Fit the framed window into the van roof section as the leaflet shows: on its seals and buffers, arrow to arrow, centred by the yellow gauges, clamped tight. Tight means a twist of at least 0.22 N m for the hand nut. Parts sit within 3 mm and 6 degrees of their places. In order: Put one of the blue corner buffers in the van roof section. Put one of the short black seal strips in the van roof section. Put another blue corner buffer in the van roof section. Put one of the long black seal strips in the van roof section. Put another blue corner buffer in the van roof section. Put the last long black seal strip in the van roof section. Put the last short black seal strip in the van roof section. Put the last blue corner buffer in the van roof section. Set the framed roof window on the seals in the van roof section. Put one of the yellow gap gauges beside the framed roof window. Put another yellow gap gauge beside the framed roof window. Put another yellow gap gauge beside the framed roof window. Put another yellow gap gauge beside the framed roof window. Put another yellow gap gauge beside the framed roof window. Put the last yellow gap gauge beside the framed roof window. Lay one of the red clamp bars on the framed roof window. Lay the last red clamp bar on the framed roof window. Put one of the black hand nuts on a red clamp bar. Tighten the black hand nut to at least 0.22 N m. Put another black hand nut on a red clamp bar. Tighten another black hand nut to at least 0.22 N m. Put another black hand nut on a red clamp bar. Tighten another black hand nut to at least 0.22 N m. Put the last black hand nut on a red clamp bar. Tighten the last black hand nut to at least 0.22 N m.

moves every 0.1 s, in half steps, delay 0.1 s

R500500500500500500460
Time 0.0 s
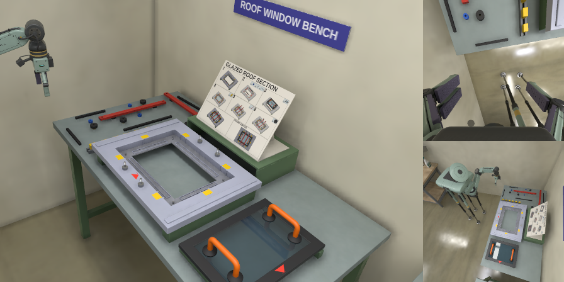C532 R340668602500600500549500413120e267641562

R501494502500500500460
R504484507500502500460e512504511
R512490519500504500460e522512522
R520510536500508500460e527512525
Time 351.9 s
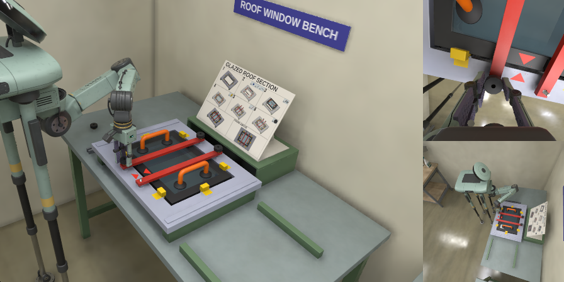C532 R435701533500600500556500417034e423654621

R500502500500608500491e509518498
R500502500500612500500e500500500
R500502500500608500500e500502502
R500502500500608500500e500502502
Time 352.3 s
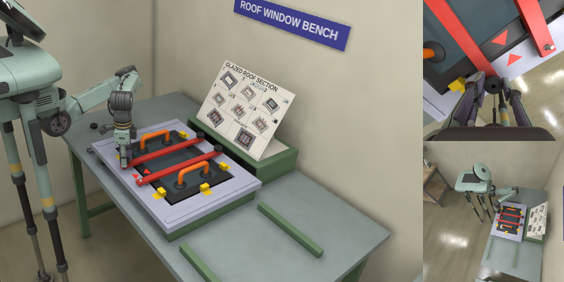C532 R435701533500600500478500403034e424656621

R502502500500610500500e498498501
R502502500500610500500e500502500
R502502500500610500500e498498501
R502502500500610500500e500500500
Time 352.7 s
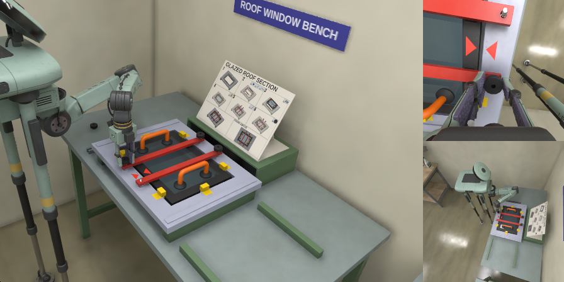C532 R435701533500600500412500452034e423656621

R502502500500608500500e500500500
R502502500500608500500e498496501
R502502500500610500500e500502500
R502502500500608500500e500502498
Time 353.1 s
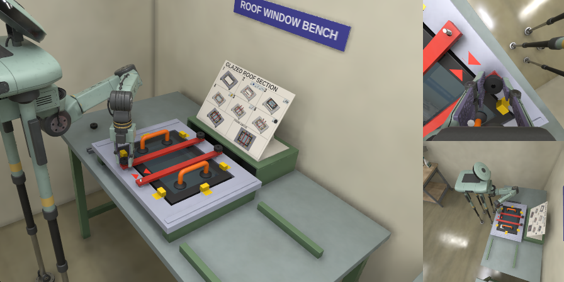C532 R435701533500600500403500522034e423656621

R502502500500608500500e500502500
R502502500500608500500e500500500
R502502500500608500500e498496500
R502502500500608500500e500500498
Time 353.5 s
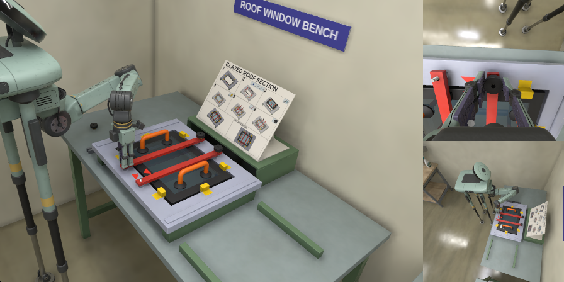C532 R435701533500600500459500591034e423656622

R502502500500612500500e500500498
R502502500500612500500e505508497
R502502500500610498500e502504499
R502502500500608498500e502504499
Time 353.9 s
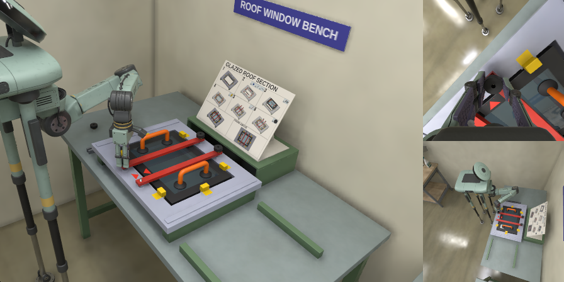C532 R435701533500600500541500591034e424657621

R502502499500608498500e500500498
R502502499500608498500e509518496
R502502499500602498500e518536492
R502502499500564498500
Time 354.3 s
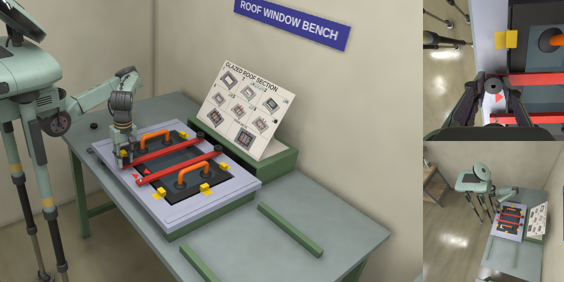C532 R435701533500600500594500535034e426661621

R502502499500524498500
hold
hold
R500500500500500500500
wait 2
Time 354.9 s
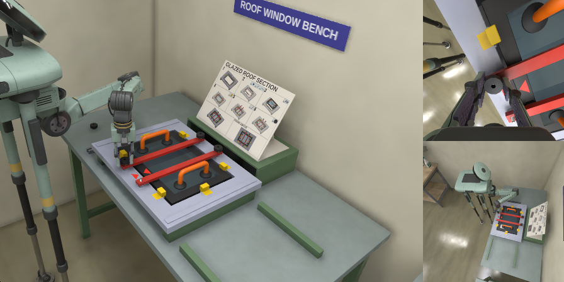C532 R435701533500600500597500524034e426662620

hold
R502500499500454498510
R502502499500408498500e480452507
R502502499500390500500
R500500500500388500500e472442506
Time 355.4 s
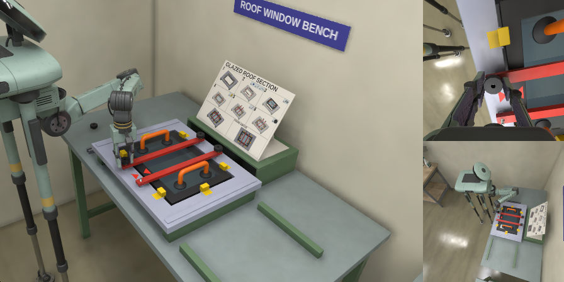C532 R435701533500600500570500571044e423655621

R500500500500390500500
R500498500500390500500
R500498500500390500500e485474503
R500500500498392500500e500504500
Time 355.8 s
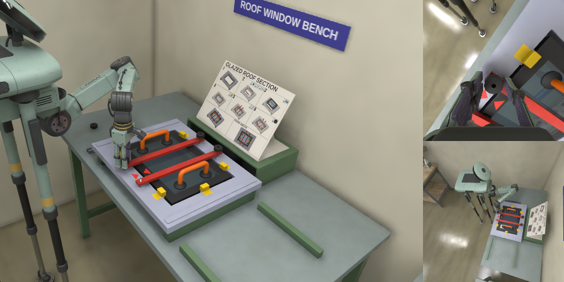C532 R436701533500600500504500600044e418645622

R500502500500392500500e502504500
R500500500500392500500e498496500
R500500500500390500500e500500500
R500500500500392500500e496494501
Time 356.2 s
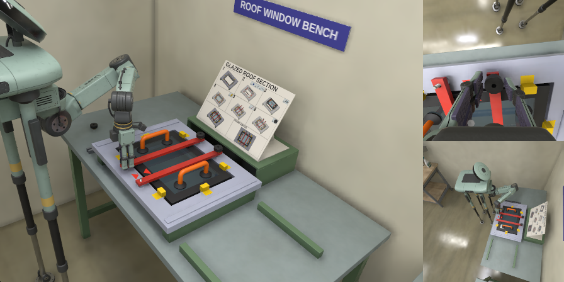C532 R436701533500600500423500564044e418646622

R500500500500390500500e500500500
R500500500500392500500e506510501
R500500500500390500500e500500500
R500500500500390500500e500500500
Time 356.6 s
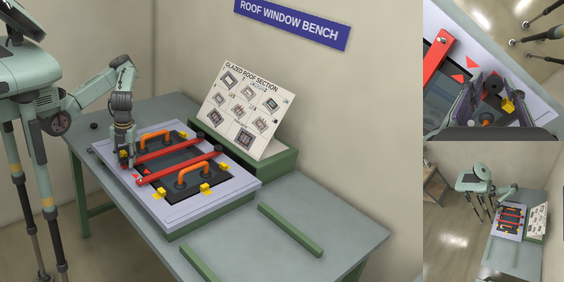C532 R436701533500600500401500486044e418646622

R498500500500388500500e498498500
R500500500500392500500e500498500
R500500502500390500500e504508501
R500500500500392500500e502504500
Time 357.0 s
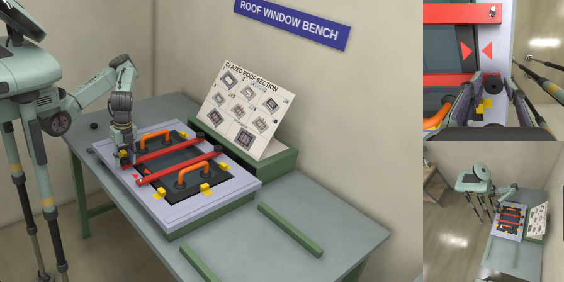C532 R436701533500600500436500423044e419646622

R500502500500392500500e500500500
R500500500500388500500e500500500
R500500500500392500500e496492501
R500500500500390500500e500498500
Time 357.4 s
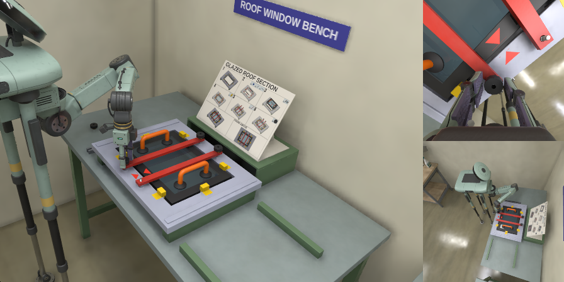C532 R435701533500600500513500401044e418645622

R500500500500388500500e498496501
R500500500498392500500e495498503
R500500500500390500500
R500500500500406500484e488476497
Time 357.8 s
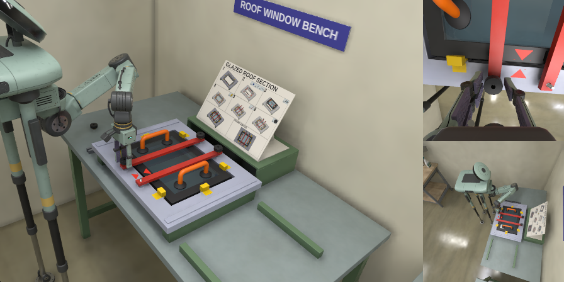C532 R435701533500600500587500451044e417643622

R500498500500482500500
R500500500500564500500
R502502500500602500500
R502502500500610500500
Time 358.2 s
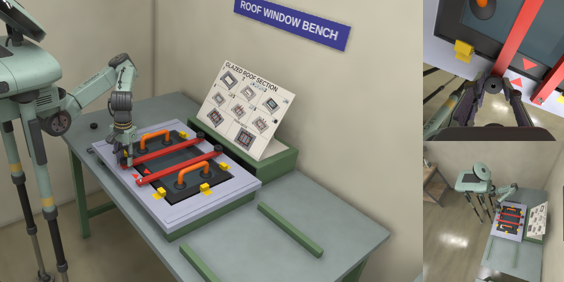C532 R435701533500600500579500439034e420649622

R502502500500612500500e525554498
R502502500500610500491e511524498
R502502500500610500500e500500500
R502502500500610500500e500502500
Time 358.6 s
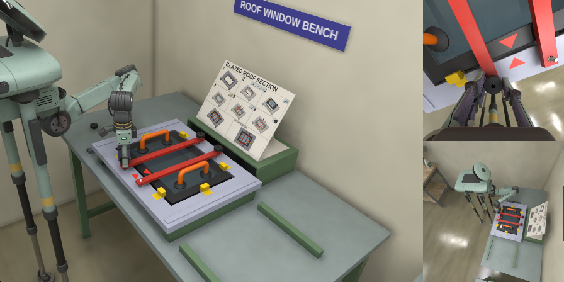C532 R435701533500600500508500400034e423655621

R502502500500610500500e498498501
R502502500500608500500e500500500
R502502500500610500500e500500502
R502502500500612500500e504510501
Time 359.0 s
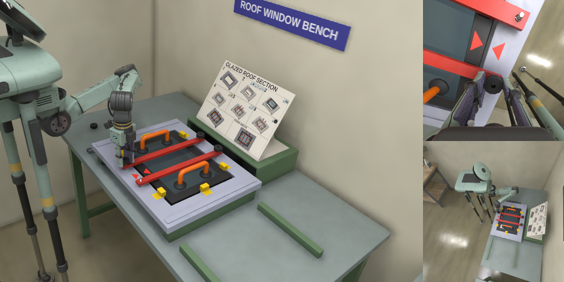C532 R435701533500600500432500427034e423656621

R502502500500610500500e502506500
R502502500500610500500e498498501
R502502500500610500500e500502500
R502502500500610500500e498498501
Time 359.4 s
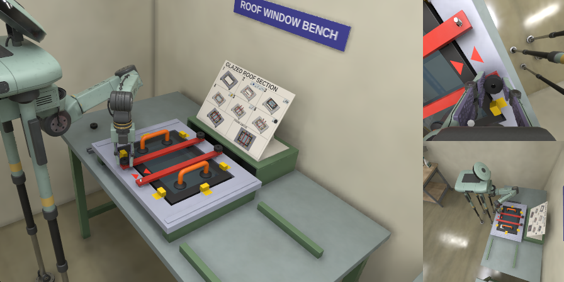C532 R435701533500600500401500513034e424657621

R502502500500608500500e500500500
R502502500500610500500e500500500
R502502500500612500500e498496500
R502502500500610500500e500502500
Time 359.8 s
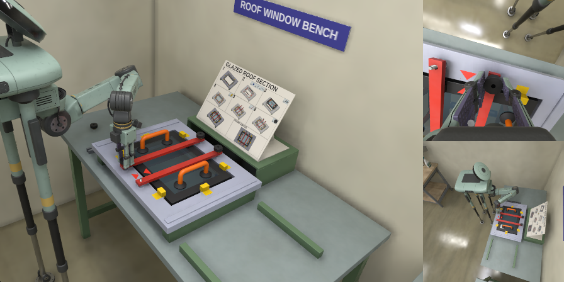C532 R435701533500600500434500575034e423656621

R502502500500610500500e498496500
R502502500500612500500e504510499
R502502500500608500500e502504499
R502502500500604500500e502506500
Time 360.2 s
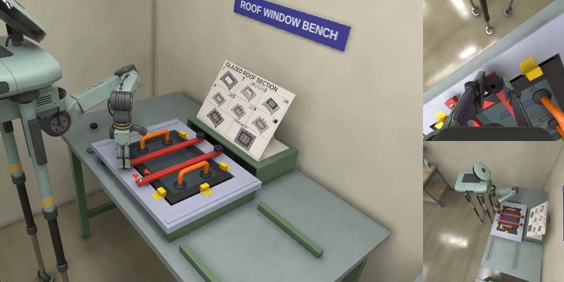C532 R435701533500600500519500598034e424657621

R500500500500462500500e502506500
hold
hold
hold
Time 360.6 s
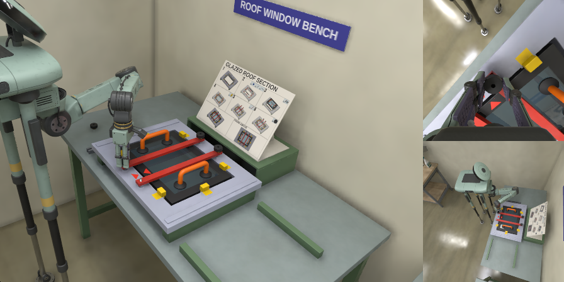C532 R435701533500600500504500600034e424658621

hold
R500500500500510500500
R500500500500520500500e496492501
R500500500500520500500
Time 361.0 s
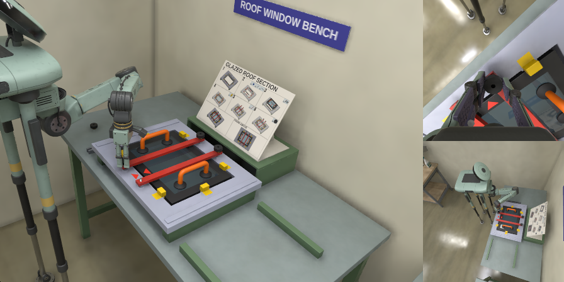C532 R435701533500600500510500600034e424657621

hold
hold
R500500500500504500515
hold
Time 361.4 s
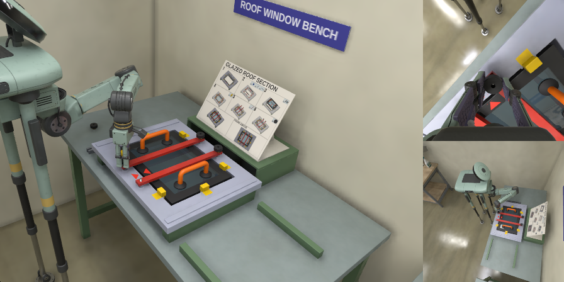C532 R435701533500600500513500599033e424657621

hold
hold
hold
hold
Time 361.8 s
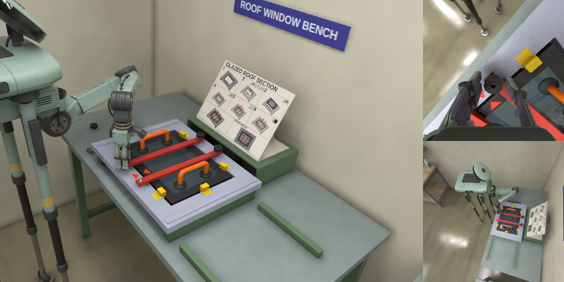C532 R435701533500600500514500599049e424657621

R500498500
R500486500
R500470502e494480499
R499456512500496500500e485472505
R499450529500490500500
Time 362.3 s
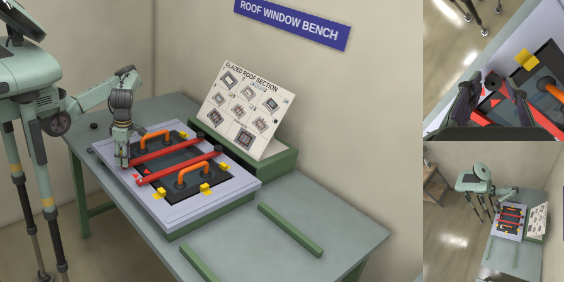C532 R435697534500600500514500599049e422653622

R498460559500480500500e438472545
R495478589500468500500e402472567
R488492602500464500500e395496569
R485500605500462500500e392512567
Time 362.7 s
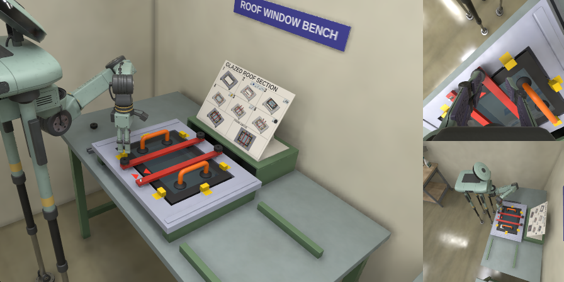C532 R434689549500600500496500600049e404650635

R482506601502462500500e380496554
R479510598501462502500e376496544
R473510594502464500500e381506535
R469512595502462500500e369496522
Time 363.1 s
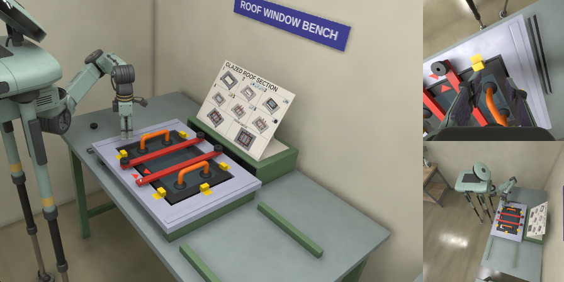C532 R430691571500600499467501594049e377651645

R464512590500462500500e372502512
R460514589500462500500e379518508
R457516586502464500500e380506494
R451516583501464502500e377494481
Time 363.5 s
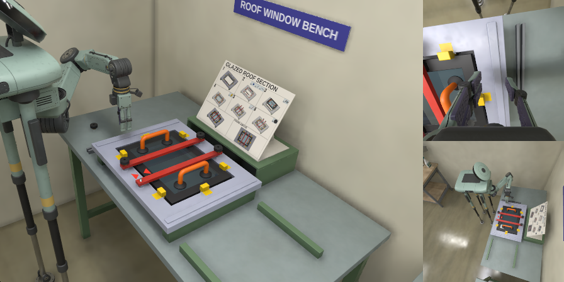C532 R421694591501600499442501581049e349653646

R448516580502462500500e384508476
R444518581502462500500e387520473
R439522576502464500500e387500455
R435524573502462500500e389498447
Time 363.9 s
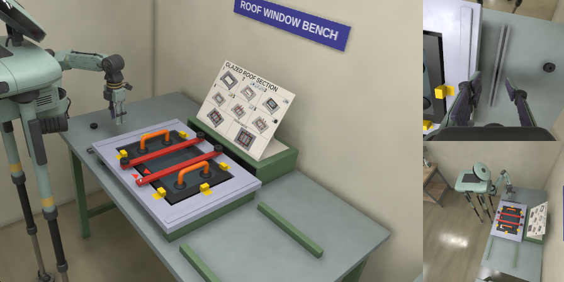C532 R409698609500600499421501562049e323655638

R430524570502462500500e403518448
R426528571500462500500e410536448
R423528566500464502500e415530443
R420528561501464502500e419498427
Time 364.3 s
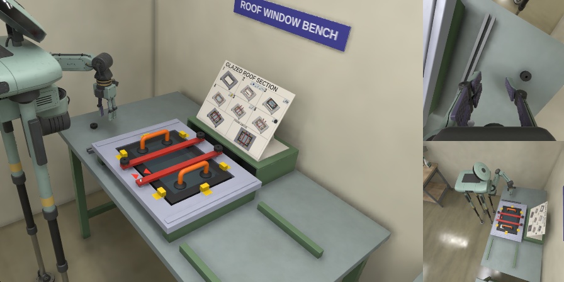C532 R391704626501600499406501533049e302661626

R425526554502468500500e431488426
R434526546502472500500e445504439
R449528533502478500500
R466532523501486502500
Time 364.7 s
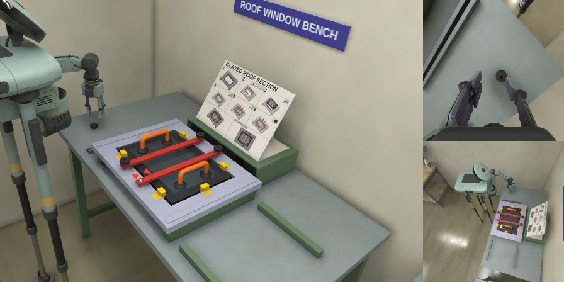C532 R376710635501600500401501512049e290662613

R481528512500492502500
R492522506500496500507
R498512501
hold
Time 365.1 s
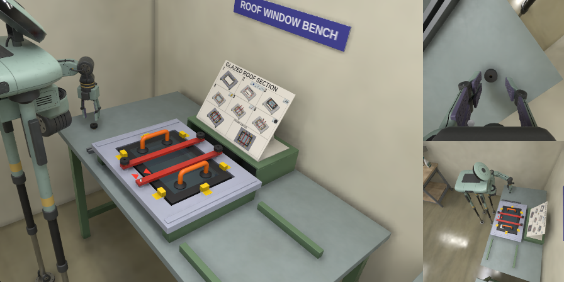C532 R374715637500600500400500509055e288665611

hold
hold
hold
R503514503
R509530504
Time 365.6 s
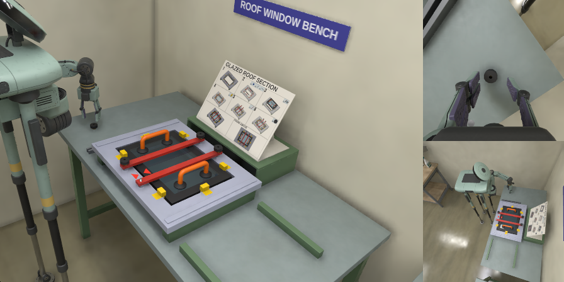C532 R374716637500600500400500509056e288666611

R509540504e506510510
R507542504
R504538501
R502530500
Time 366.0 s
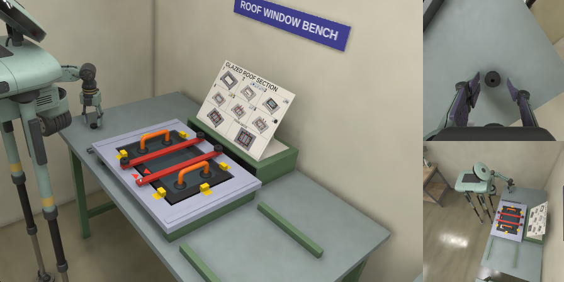C532 R376725638500600500400500509056e289669613

R502520500
R500510500
hold
hold
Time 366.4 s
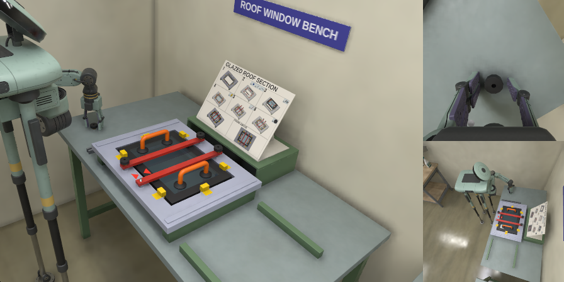C532 R376728638500600500400500509056e289671613

R500500500500500500470
hold
hold
hold
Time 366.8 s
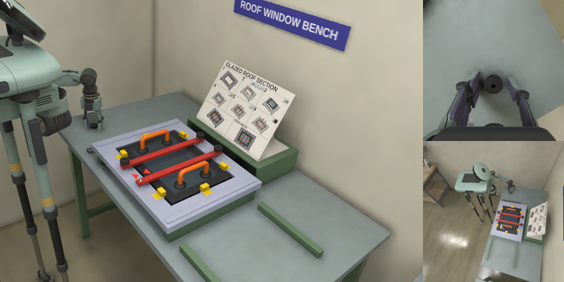C532 R376728638500600500400500509045e289671613

hold
hold
hold
hold
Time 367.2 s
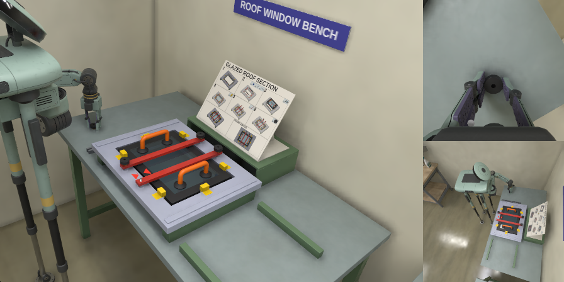C532 R376728638500600500400500509034e289671613

hold
hold
hold
hold
R502486499
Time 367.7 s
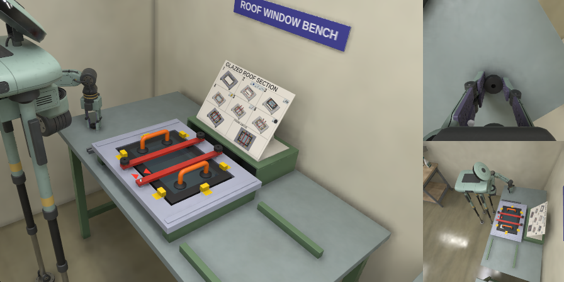C532 R376728638500600500400500509034e289671613

R508472494500496500500
R525460483500486500500
R542452469500478500500e534454529
R558452456500472502500e546444540
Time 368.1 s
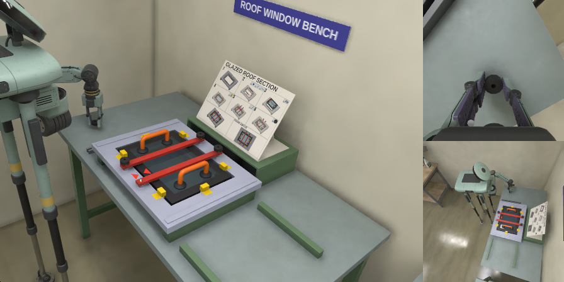C532 R381720634500600500400500499034e292665617

R568454448500466500500e555444544
R568458446500464498500e561442539
R567458444498462500500e563438536
R565458442498462500500e568446535
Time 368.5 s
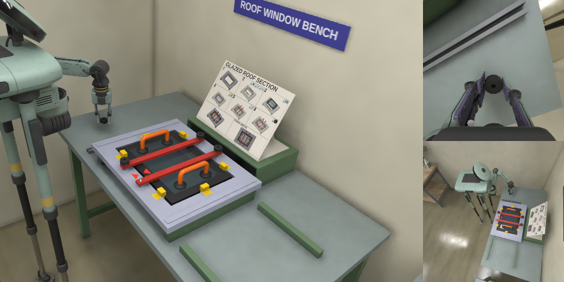C532 R397709621499600501405499469034e306651626

R563458443499464498500e573470538
R561458441499464498500e576474537
R560460440498464500500e583486540
R558460438498462500500e590498544
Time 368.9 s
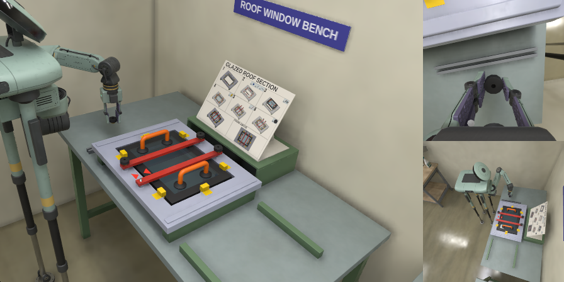C532 R411700608500600501417500444034e323644634

R556462439498462500500e592498538
R552462436500464500500e592484526
R551462434500464500500e594484518
R549462434499462498500e596486511
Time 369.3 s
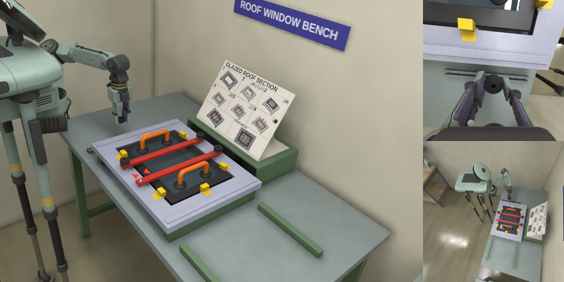C532 R421692596499600501433500426034e344641641

R547462431499462498500e602494510
R545464433500464500500e600490503
R543466432498464500500e599486491
R542466428498462500500e596484484
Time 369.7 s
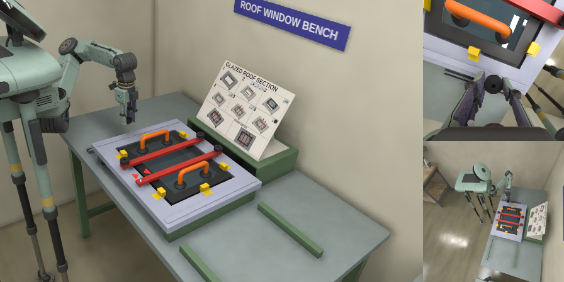C532 R432683579500600500460500408034e366638641

R538472427500462500500e599492483
R536484426500464500500e602502479
R536494426498464500500e596506476
R532500425499464498500e591508470
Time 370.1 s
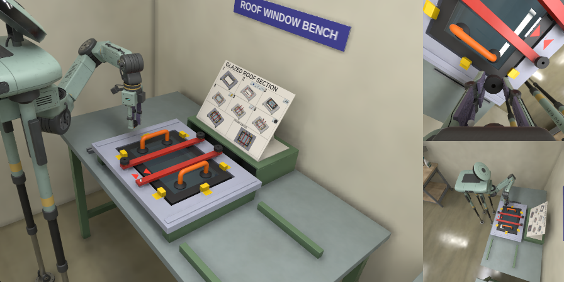C532 R441680562499600500487500401034e388637636

R530504425499464498500e579496461
R529508423498462500500e576496457
R527508422500462500500e583508454
R525512422500464498500e582514450
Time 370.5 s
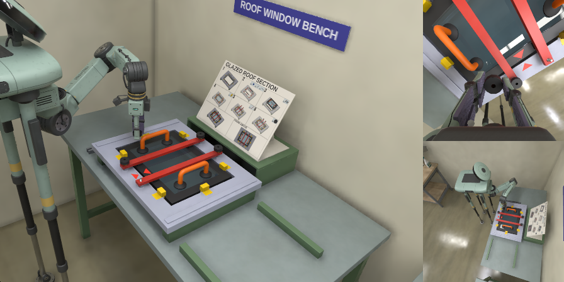C532 R446681547499600501512501401034e407638626

R523514419499464498500e577516446
R520512418499464498500e567506442
R518512416498464500500e567510436
R516514415498464500500e557504435
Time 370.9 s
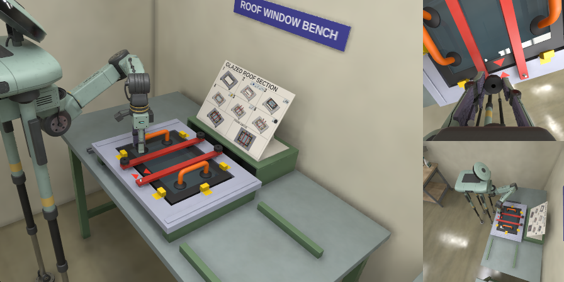C532 R451685527499600500542501409034e423640613

R516516417498464500500e553506433
R511516427499468498500e547514439
R509522436499474498500
R506534458498482500500
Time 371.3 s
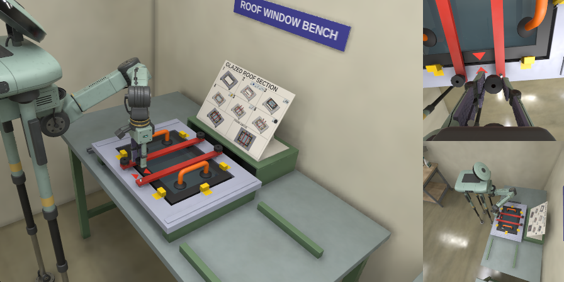C532 R454689511500600500561500421034e434641599

R503540478500490500500
R501534494
R499522498
R500512500
